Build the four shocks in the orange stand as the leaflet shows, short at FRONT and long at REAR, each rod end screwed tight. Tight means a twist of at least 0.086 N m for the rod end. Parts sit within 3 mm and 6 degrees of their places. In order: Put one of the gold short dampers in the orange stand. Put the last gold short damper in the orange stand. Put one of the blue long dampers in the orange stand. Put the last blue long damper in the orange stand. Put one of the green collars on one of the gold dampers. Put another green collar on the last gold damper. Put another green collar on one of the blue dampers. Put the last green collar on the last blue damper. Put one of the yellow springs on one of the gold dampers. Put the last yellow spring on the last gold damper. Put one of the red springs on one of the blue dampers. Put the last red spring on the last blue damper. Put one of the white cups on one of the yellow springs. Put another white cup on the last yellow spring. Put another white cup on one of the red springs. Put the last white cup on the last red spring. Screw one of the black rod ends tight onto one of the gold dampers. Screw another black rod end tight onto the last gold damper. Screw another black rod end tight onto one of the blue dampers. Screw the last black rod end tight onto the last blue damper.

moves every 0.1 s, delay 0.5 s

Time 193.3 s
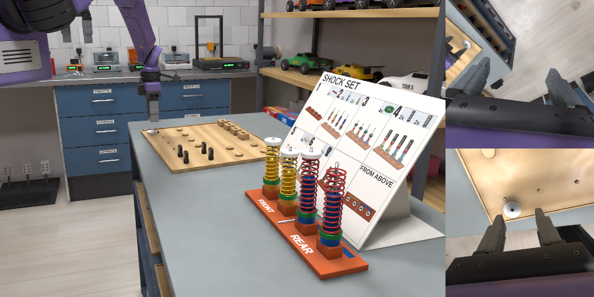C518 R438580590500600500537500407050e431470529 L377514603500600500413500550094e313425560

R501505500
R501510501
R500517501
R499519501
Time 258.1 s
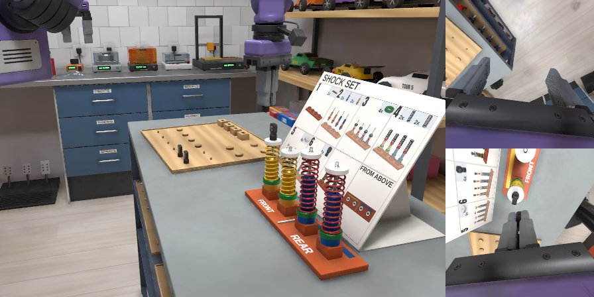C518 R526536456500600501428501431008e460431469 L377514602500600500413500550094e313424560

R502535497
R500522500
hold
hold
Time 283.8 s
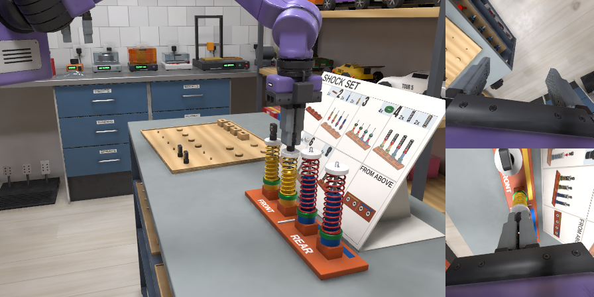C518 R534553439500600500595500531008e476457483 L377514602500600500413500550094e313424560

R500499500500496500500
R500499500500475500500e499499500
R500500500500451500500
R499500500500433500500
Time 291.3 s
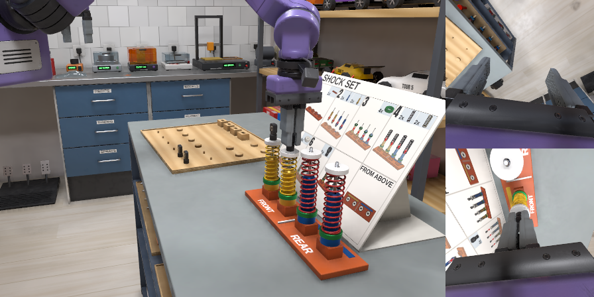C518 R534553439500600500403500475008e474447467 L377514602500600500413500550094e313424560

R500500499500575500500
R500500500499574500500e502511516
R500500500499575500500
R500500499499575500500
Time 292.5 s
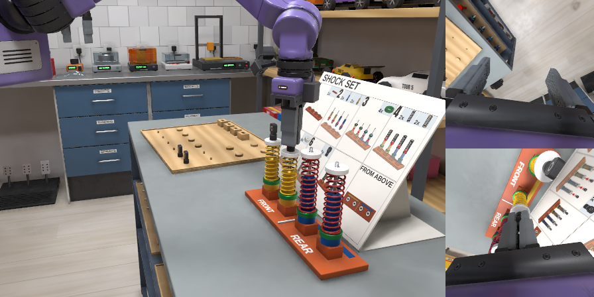C518 R534553439500600500569500572008e476456482 L377514602500600500413500550094e313425560

R500500499499516500500
hold
R500500499499503500500
hold
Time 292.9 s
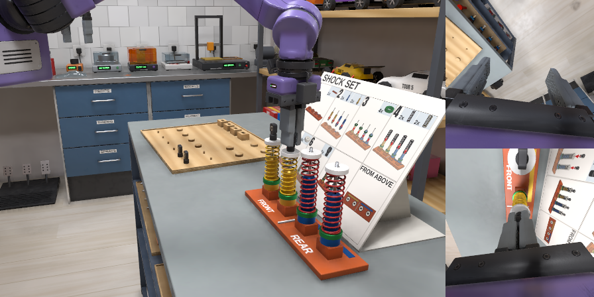C518 R534553439499600500590500544008e476457483 L377514602500600500413500550094e313425560

hold
R499500499499500500524
hold
hold
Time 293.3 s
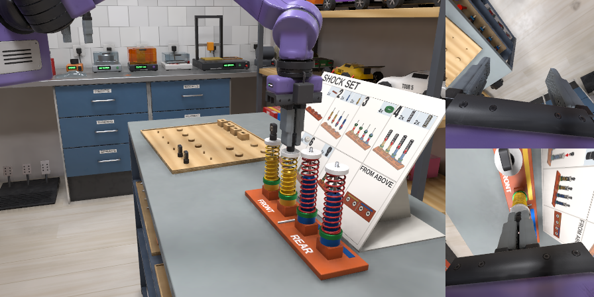C518 R534553439499600500595500531008e476457483 L377514602500600500413500550094e313425560

hold
R500499500500495500500
R500499500500475500500e500499500
R500500500500451500500
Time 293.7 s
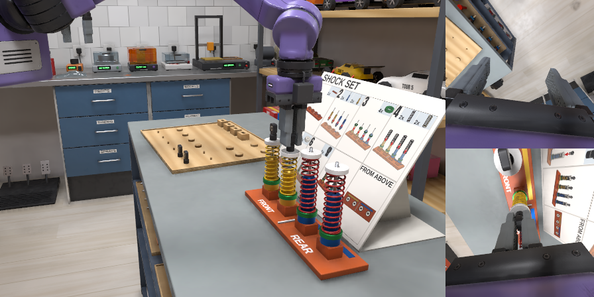C518 R534553439499600500595501530032e476457483 L377514602500600500413500550094e313425560

R500500500500434500500
R500500500500427500500e499493492
R500500500500425500500
R500500500500425500500e499493492
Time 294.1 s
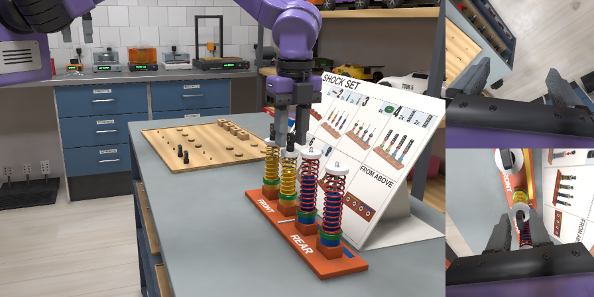C518 R534553439499600500592501538032e476457483 L377514602500600500413500550094e313425560

R500500500500425500500
R500500500500425500500e499491489
R500500500500425500500
R499499500500425500500e498490486
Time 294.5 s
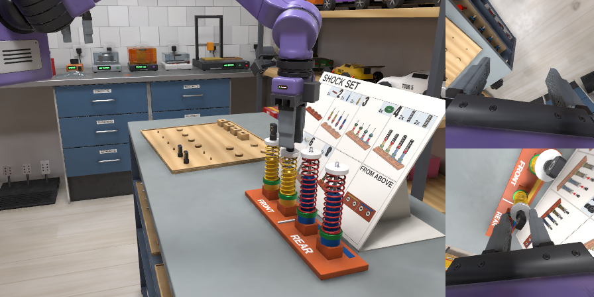C518 R534553439500600499535501594032e476455481 L377514602500600500413500550094e313425560

R499499500500425500500
R500500500500425500500e498491484
R500500500500425500500
R500500500500429500500
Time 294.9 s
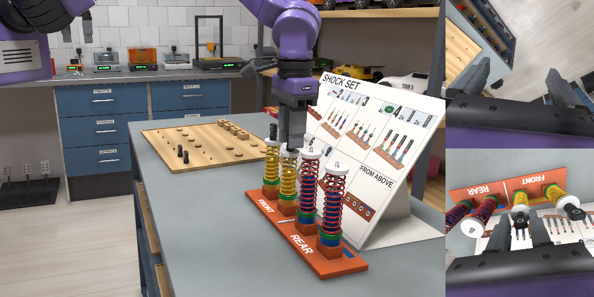C518 R534553439500600500448500586032e475452477 L377514602500600500413500550094e313424560

R500500501500450500500
R500499501500474500468
hold
hold
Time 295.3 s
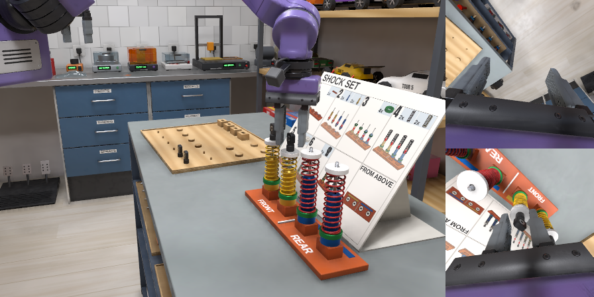C518 R534553439500600500401500513032e475448471 L377514602500600500413500550094e313424560

hold
hold
hold
hold
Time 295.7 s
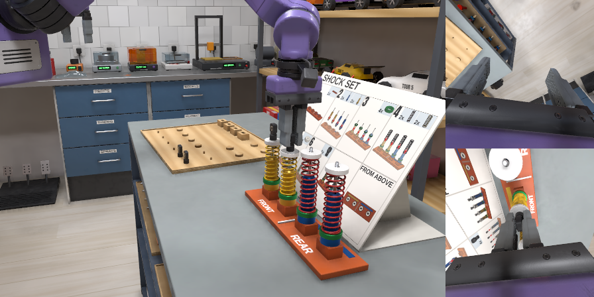C518 R534553439500600500405500469008e474447467 L377514602500600500413500550094e313424560

R500500500500525499500e501504510
R500500500500550500500
R500500500500569500500
R500500500500574500500e502510521
R500500500500575500500
R500500499500575500500
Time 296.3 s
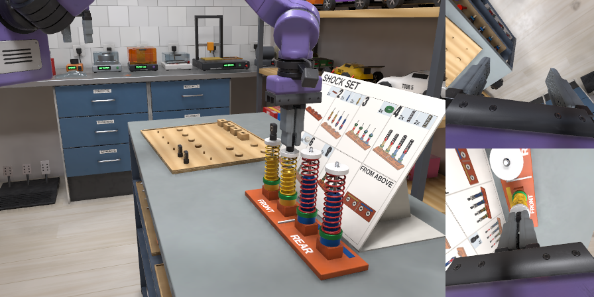C518 R534553439500600500403500475008e474447468 L377514602500600500413500550094e313424560

R500500499499574500500e502511516
R500500499499574500500
R500500499499575500500
R500500499499575500500e501510513
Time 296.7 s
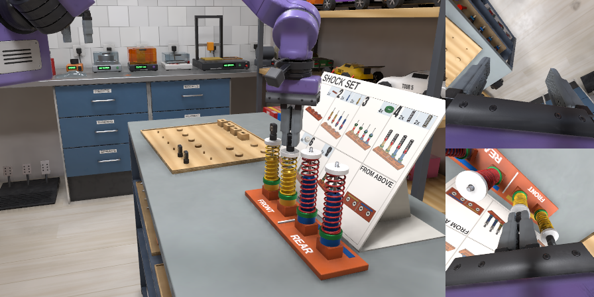C518 R534553439500600500417500556008e475450474 L377514602500600500413500550094e313424560

R500500499499571500500
R500500499499565500500
R500500499499553500500e501508509
R500500499499541500500
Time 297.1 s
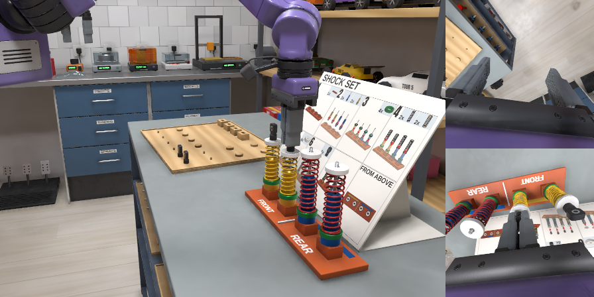C518 R534553439500600500491500600008e476453479 L377514602500600500413500550094e313424560

R500500499499527500500
R500500499499518500500
R500500499499512500500
R500500499499510500500
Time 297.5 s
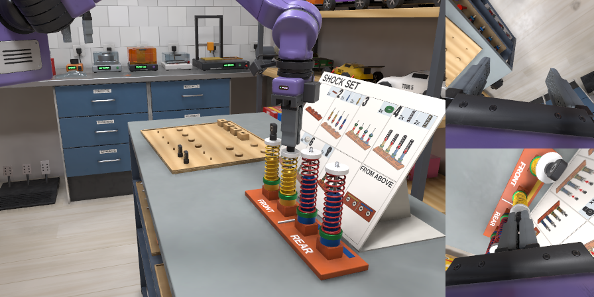C518 R534553439500600500565500576008e476456482 L377514602500600500413500550094e313424560

R500500499499510500500
R500500499499510500500
R500500499499510500500
R500500499499510500500
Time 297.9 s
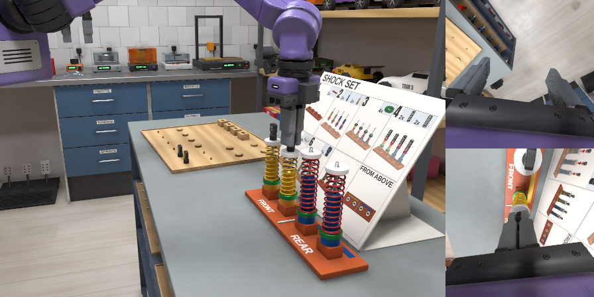C518 R534554439500600500583500556008e476457483 L377514603500600500413500550094e313424560

R500500499499510500500
R500500499499510500500
R500500499499509500500
R500500499499509500500
